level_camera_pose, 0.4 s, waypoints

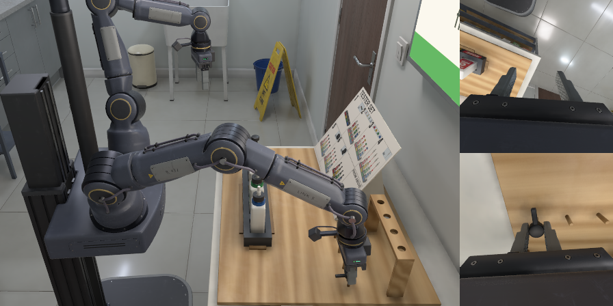R 304 853 765, 12 99 -1, 0 1 100, 24. L -100 613 1444, 0 100 0, -31 0 95, 67. Base. Camera 907, 0 53 85, 100 0 0
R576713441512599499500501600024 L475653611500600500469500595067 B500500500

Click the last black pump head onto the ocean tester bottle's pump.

R571698446513599499500501600011
